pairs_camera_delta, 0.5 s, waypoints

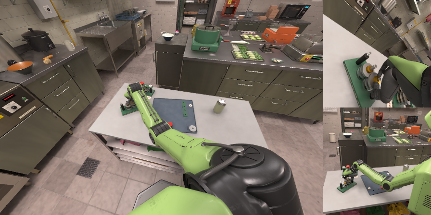R -209 -41 800, 14 50 86, -80 -45 40, 9, tips 18 30 106, 18 63 108, 6 45 63, -10 43 56. Head -28 49. Camera 633, 0 -66 -75

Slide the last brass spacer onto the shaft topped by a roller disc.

position x=+0 y=+0 z=+0 rotation rx=+0.1 ry=+0.0 rz=+0.1 grip=+8 thumb thumb_x=-1 thumb_y=-6 thumb_z=+0 index index_x=-1 index_y=+6 index_z=+0 middle middle_x=+0 middle_y=+0 middle_z=+0 ring ring_x=+0 ring_y=+0 ring_z=+0
